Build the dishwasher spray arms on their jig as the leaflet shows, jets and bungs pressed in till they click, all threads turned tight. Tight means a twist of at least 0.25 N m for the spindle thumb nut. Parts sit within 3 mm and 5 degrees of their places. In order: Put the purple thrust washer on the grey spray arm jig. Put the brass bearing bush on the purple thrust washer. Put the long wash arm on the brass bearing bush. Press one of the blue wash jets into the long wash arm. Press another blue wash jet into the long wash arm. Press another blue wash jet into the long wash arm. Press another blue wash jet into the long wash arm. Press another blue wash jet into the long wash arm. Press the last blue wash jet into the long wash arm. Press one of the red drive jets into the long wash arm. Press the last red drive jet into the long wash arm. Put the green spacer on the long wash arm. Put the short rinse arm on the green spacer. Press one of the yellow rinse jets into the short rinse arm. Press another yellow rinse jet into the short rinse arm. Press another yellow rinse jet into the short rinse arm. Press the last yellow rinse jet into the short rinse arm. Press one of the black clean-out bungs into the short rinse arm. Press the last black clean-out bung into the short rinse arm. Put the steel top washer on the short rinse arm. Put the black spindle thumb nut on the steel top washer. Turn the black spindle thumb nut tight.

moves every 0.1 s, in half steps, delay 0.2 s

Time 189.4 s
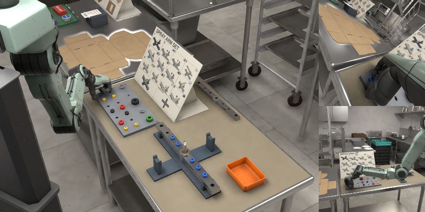C538 R411815671504600506555493583006t522538629i524574631m508553590r487548579e398754554

Rt501511494i502489493m500499496r500500496
R500498500t502513494i502488494
R502488499t502513494i502487494m500500496r500500496
R505476496t502513495m500500496r500500497
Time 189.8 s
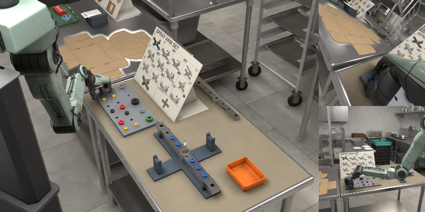C538 R411815671504600506555493583005t522539627i524572629m508552586r487548576e398754554

R521468479m500500496r500500497
R540462459m500500496r500501497
R558466440
R568472428m500500496r500501497
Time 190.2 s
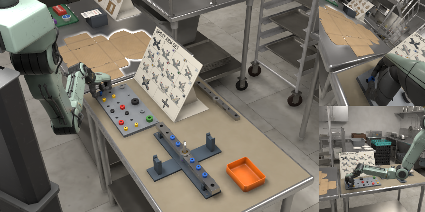C538 R414810668504600506555493583004t522539628i524572630m508552582r487548572e400756549

R573480424
R573484426m500501497r500501498
R573488426
R573490424m500502499r500502499
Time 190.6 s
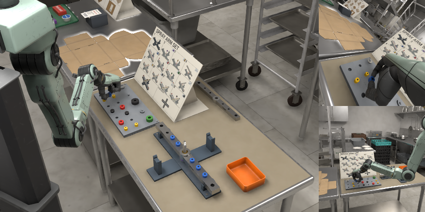C538 R429804652504600506555493583004t522539628i524572630m508552577r487550569e403760535

R573492424
R573492424
R573492426
R573496426
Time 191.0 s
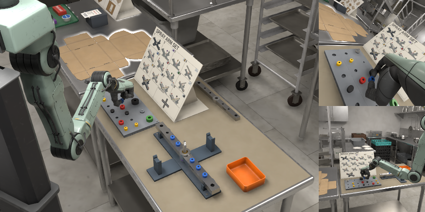C538 R446801636503600506555493584005t522539628i524572630m508554576r487552568e402761523

R574498423
R573496424499502498500
R573498424
R573498426
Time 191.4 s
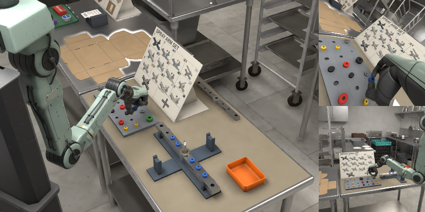C538 R462800619503600506555493583005t522539628i524572630m508554576r487552568e400762517

R573502424
R573502424
R569502430
R561504438
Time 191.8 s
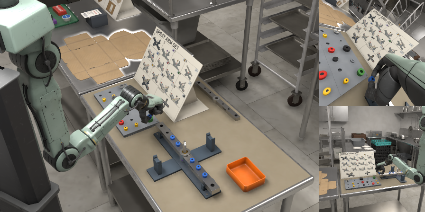C538 R478800602503600507555492583005t522539628i524572630m508554576r487552568e400762516

R550504448
R539502460
R526502475
R515502484
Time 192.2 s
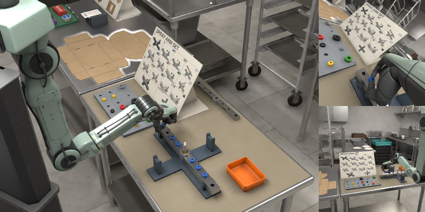C538 R491800589503600507555492583005t522539628i524572630m508554576r487552568e402761517

hold
R502500499
hold
R500500500
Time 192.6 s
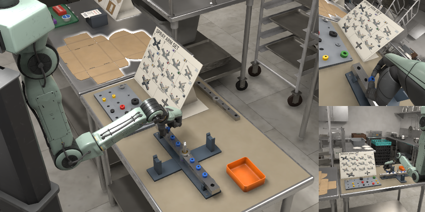C538 R494801586504600506555493583005t522539628i524572630m508554576r487552568e403761518

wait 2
R498504505
R497508512
R495510513
R496512511
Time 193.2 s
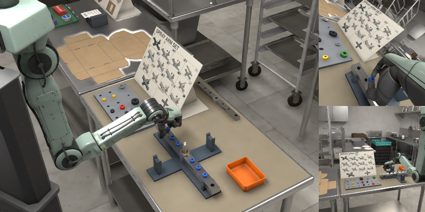C538 R494802587504600506555493583005t522539628i524572630m508554576r487552568e403761518

R498512505
R501510502
R500508500
R500508500
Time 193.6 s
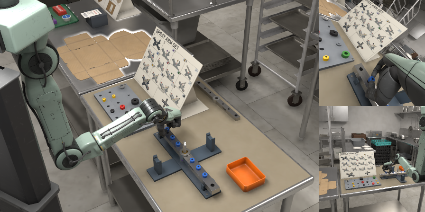C538 R493804589504600506555493583005t522539628i524572630m508554576r487552568e403761518

R500508500
R500510500
hold
hold
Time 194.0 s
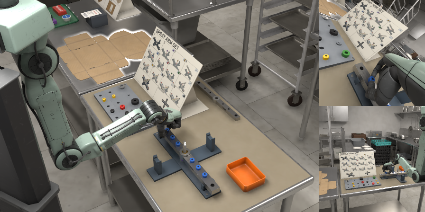C538 R493805589504600506555493583005t522539628i524572630m508554576r487552568e403761518

R500510500t503516492i503486493
R498516501t503518491i503484492
R498518501
R498520501
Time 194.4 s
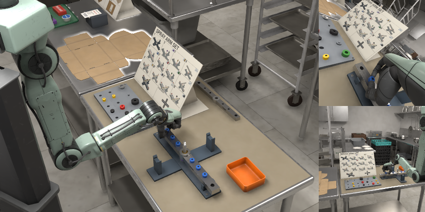C538 R493806589504600507555492583005t523539628i525572630m508554576r487552568e403761518

R498522501
R498522501
R498518501498500501500
hold
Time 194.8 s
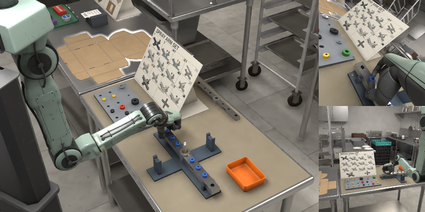C538 R493807589504600507555492583006t523539627i524572630m508554576r487552568e403761517

hold
R498512501
R498508501t502514494i503487494
R498504501t501505498i501495498
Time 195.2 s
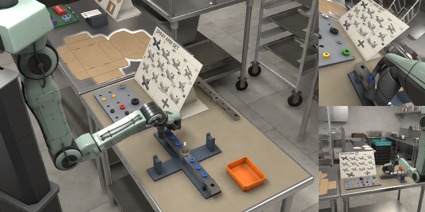C538 R493807589504600506555492583005t523539627i524572630m508554576r487552568e403761518

R498500501t500499500i499500500
Ri499501500
R498498501t500499500
R497490499t500499500i500501500
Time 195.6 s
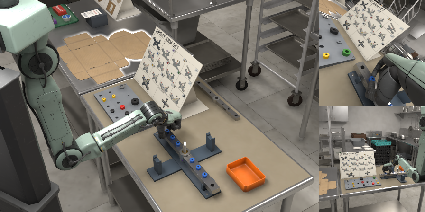C538 R493807589504600506555493583007t522537627i524573630m508554576r487552568e403762518

R495480503t500497500i500502500
R473476513500504500500i500503499
R445480524500508500500t500499501m500499505r500498504
R427486532500514500500t500498501i499504500m500498509r500499506
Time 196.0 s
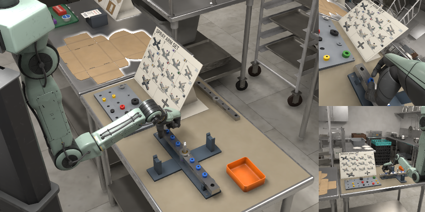C538 R491803590504600506556493582011t522535627i524575630m508554576r487552568e401762517

R418492536500522500500m500498509r500499506
R420498536500524500500m500500507r500499506
R424500536500522500500m500500505r500498505
R428502534503522501500r500499504
